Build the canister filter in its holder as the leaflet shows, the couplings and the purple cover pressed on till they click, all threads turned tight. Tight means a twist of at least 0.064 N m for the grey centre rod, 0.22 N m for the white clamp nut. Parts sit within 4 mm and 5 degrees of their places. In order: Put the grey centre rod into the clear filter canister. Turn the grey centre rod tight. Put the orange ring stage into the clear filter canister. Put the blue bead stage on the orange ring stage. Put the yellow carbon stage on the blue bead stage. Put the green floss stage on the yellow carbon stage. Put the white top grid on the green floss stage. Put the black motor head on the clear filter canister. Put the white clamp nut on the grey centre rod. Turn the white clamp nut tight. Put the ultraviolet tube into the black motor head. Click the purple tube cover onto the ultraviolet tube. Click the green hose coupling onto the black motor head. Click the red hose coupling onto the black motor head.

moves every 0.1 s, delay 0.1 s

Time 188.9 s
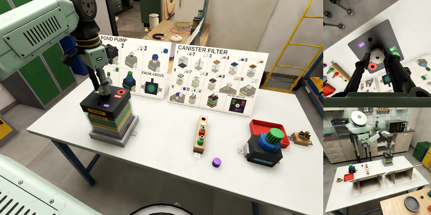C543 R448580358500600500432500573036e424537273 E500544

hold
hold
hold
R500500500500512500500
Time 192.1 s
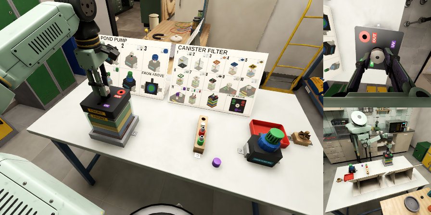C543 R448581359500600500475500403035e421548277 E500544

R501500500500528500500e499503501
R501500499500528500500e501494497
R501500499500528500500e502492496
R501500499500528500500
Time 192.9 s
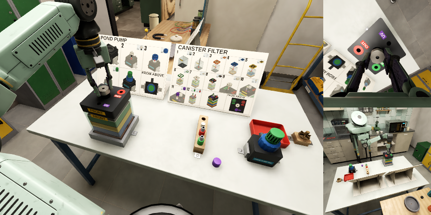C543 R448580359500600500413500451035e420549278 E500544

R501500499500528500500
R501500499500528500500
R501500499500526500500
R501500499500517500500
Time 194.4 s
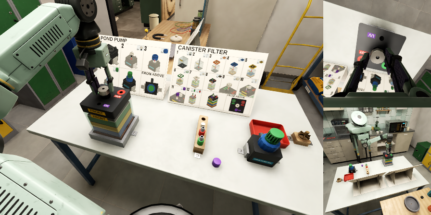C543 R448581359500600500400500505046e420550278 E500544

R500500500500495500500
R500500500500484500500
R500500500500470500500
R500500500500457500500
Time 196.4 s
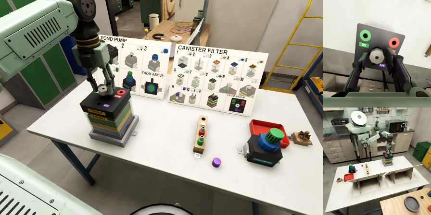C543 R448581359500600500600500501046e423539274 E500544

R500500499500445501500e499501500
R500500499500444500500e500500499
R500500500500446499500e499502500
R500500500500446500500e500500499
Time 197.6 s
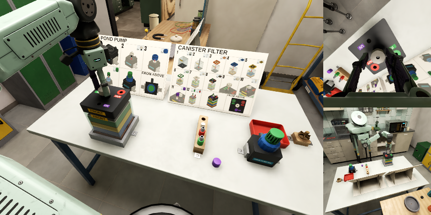C543 R448581358500600500438500578046e424538273 E500544

hold
hold
R501500500500501500460
R500500500500501500460
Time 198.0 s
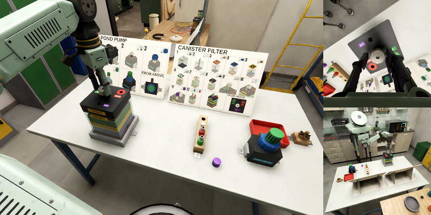C543 R448581358500600500432500573046e423540274 E500544

R500500500500500500460
R500500500500500500460
R500500499500500500490
R500500499500500500490
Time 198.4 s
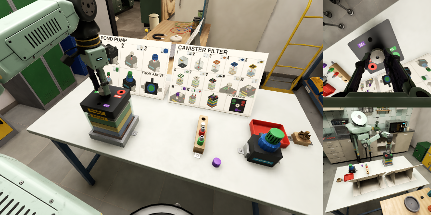C543 R448581358500600500432500573036e423540274 E500544

R500500500500500500490
hold
hold
hold
R500500499500511500500
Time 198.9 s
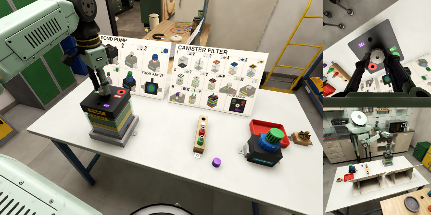C543 R448581358500600500432500573035e423540274 E500544

R500500499500522500500
R500500499500528500500
R500500499500528500500
R500500500500528500500
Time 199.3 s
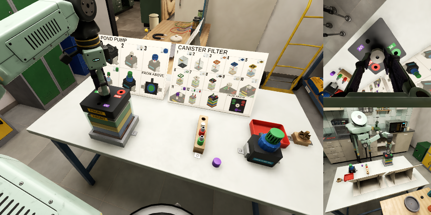C543 R448581358500600500452500588035e422542275 E500544

R500500500500528500500e496512505
R500500500500528500500
R500500500500528500500
R500500500500528500500
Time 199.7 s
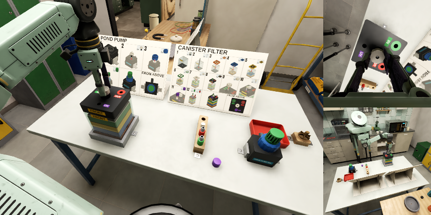C543 R448581358500600500495500600035e421547277 E500544

R500500499500528500500
R500500500500528500500
R500500500500528500500e500500500
R500500500500528500500e501495497
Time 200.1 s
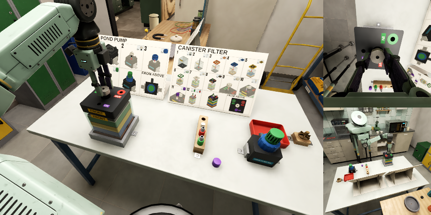C543 R448581358500600500530500596035e420549277 E500544

R500500500500529500500
R500500500500529500500
R500500500500527500500
R500500500500521500500e500500500
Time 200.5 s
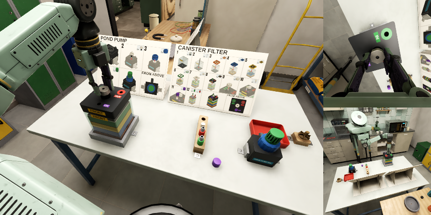C543 R448581358500600500564500577035e420549277 E500544

R500500500500515500500
R500500500500511500500e502493497
R500500500500510500500
R500500500500510500500e501495498
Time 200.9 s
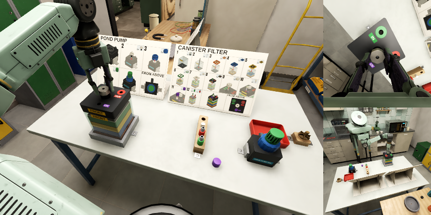C543 R448581358500600500580500560035e420548277 E500544

R500500500500510500500
R501500500500510500500
R501500500500511500500
R501500500500511500500
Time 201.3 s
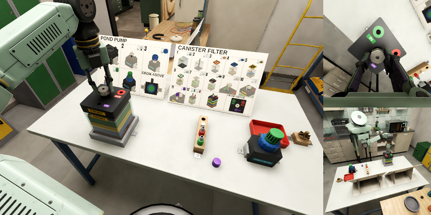C543 R448581358500600500587500549035e421547277 E500544

R500500500500510500500
R500500500500497500500
hold
hold
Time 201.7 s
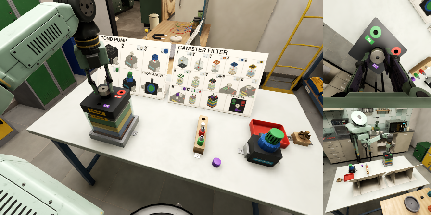C543 R448581359500600500591500542035e421548277 E500544

hold
hold
R500500500500505500500
R500500500500511500500
R500500500500512500500
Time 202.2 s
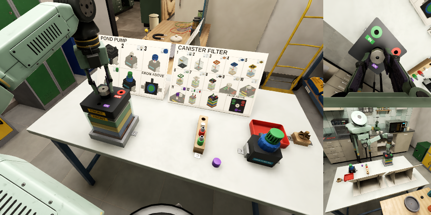C543 R447581359500600500591500541035e420548277 E500544

R501500500500509500513
hold
hold
R499500500500501500500
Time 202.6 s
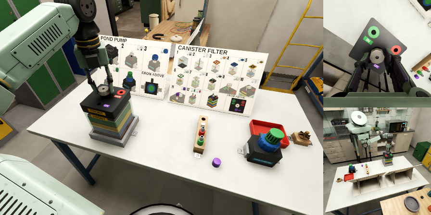C543 R448581359500600500595500532043e420548277 E500544

R499500500
hold
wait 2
R500492500
R502483500
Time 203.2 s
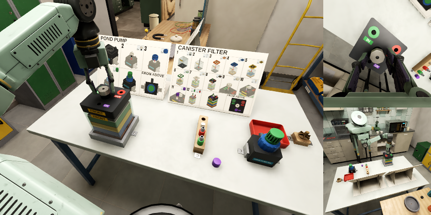C543 R448581358500600500595500532048e420549277 E500544

R510474499500502500500
R521474499500505500494
R537481499500508500500
R552491498500509500492
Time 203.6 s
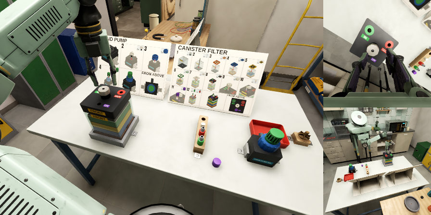C543 R456570358500600501597499526042e424543280 E500544

R558503497499509501500
R561510497500508500500
R559516498500508500500
R559519498500509499500
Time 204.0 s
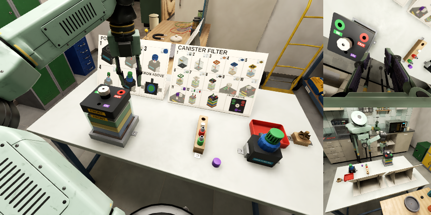C543 R477573357499600501599501515039e428541286 E500544

R556522498500510499500
R556524498500511499500
R554525498500510499500e518509529
R555526498500510499500
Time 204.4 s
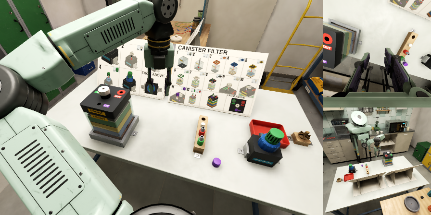C543 R500581356499600500600501501039e434542296 E500544

R555528498500510499500
R553528498500510500500
R552530498500511500500
R552532498500512499500
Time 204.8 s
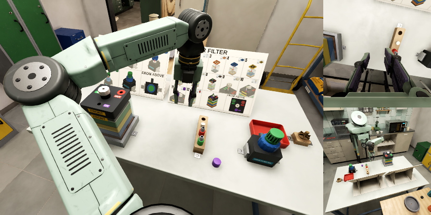C543 R522593355499600500599501487039e444545308 E500544

R548535498500511499500
R541537498500508499500
R530537499501506499500
R517533500501505499500
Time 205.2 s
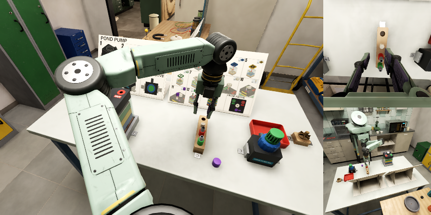C543 R541608354499600499596500473039e457550319 E500544

R507527500
R502520500
R500511500
R499506500500500500500
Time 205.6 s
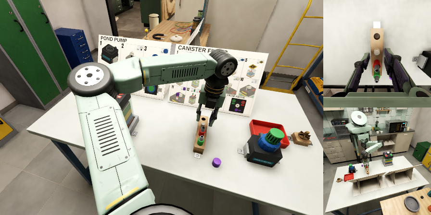C543 R544618354500600500595500470039e459556323 E500544

hold
hold
hold
R500501500
R500503500
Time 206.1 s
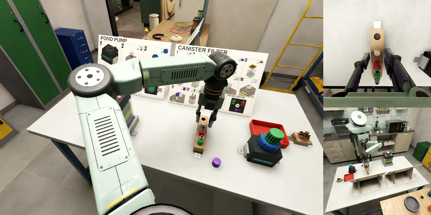C543 R544619354500600500595500470039e459556323 E500544

R500505500
R500506500
R500506500
R500506500
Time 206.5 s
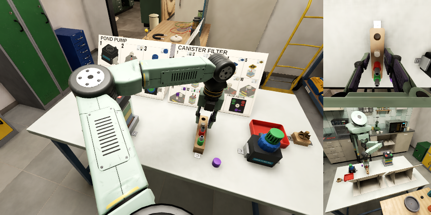C543 R544621354500600500595500470039e459557323 E500544

R500506500
R500506500
R500506500
R500506500
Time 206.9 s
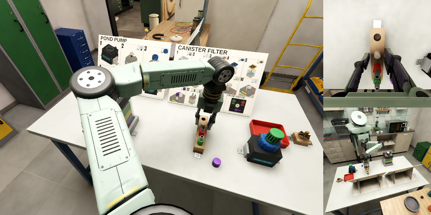C543 R544623354500600500595500470039e459558323 E500544

R500505500
hold
hold
hold
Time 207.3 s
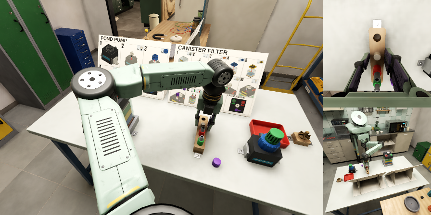C543 R544625354500600500595500470039e459559323 E500544

R500500500500500500461
hold
hold
hold
hold
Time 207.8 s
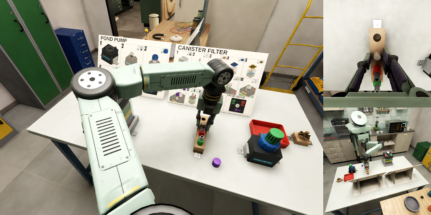C543 R544625354500600500595500470025e459559323 E500544

hold
hold
hold
hold
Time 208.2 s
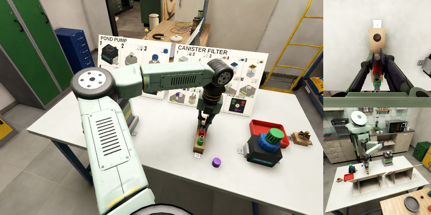C543 R544625354500600500595500470016e459559323 E500544

hold
R500491500e500500500
R500481500
R500469500
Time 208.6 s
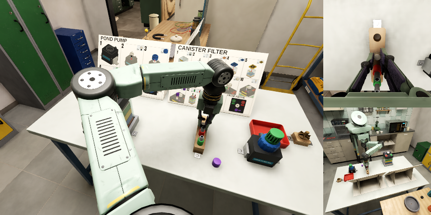C543 R544624354500600500595500470016e459559323 E500544

R500462500
R498456500500501500500
R494455500
R481455499500502500500
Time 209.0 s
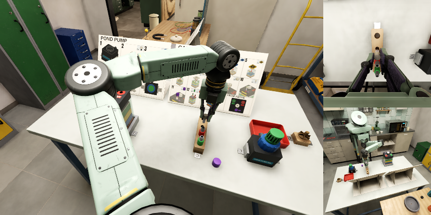C543 R544609354500600500595500469016e459553322 E500544

R466455498500504500500
R454461497499506500500
R449465497499507501500
R447470497499507501500
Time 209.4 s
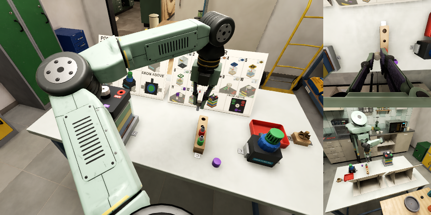C543 R529589353501600500593499463016e448545311 E500544

R444470496500507501500
R443473496500507500500e471503473
R443474497500506501500e474504474
R443476497499506501500e477497471
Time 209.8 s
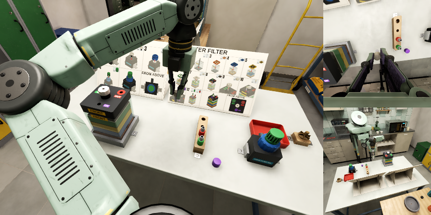C543 R506577352501600501589499454016e436546300 E500544

R443477497499506501500e480487465
R443478496500507501500e482491467
R441479496500507501500e484490466
R441483497500506500500e487490467
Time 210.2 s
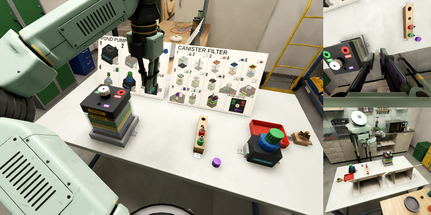C543 R483567350500600501584500446016e427542286 E500544

R440486497499504500500
R438491496500504501500e488500473
R439498496500505501500e490497472
R447507496500505501500e490501476
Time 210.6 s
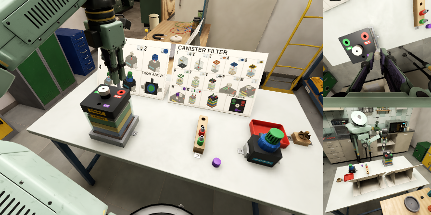C543 R461563349501600500581499441016e424541277 E500544

R459515498500505501500e490509484
R477523499
R492525500
R500523500e496505493
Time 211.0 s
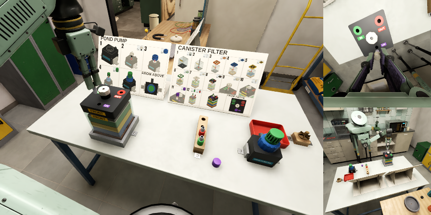C543 R444568348500600500577500436016e420544270 E500544

R500518500500500500500e499497491
R500512500e500495493
R500505501e500498497
R501502500
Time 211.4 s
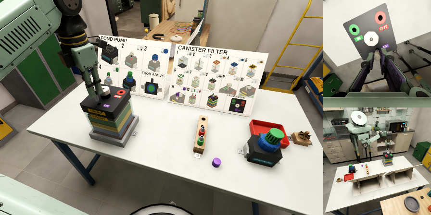C543 R444576348500600500577500436016e419544267 E500544

R501501500
hold
hold
R500501500
R500503499
